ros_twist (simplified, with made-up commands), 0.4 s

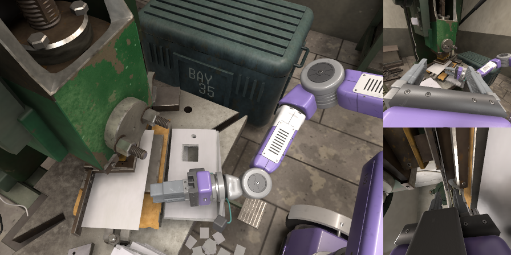R 566 135 100, 84 54 -2, -2 -1 -100, 31. L 318 327 334, 80 -59 -7, -60 -79 -14, 94. Camera 389 286 702, 26 -48 -84, -89 -46 -1

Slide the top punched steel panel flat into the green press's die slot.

right_twist: {linear: {x: -0.086, y: -0.056, z: 0.072}, angular: {x: -0.31, y: 0.47, z: 0.00}}
right_gripper: {position: 0.075}
left_twist: {linear: {x: 0.000, y: 0.000, z: 0.000}, angular: {x: 0.00, y: 0.00, z: 0.00}}
left_gripper: {position: 0.094}
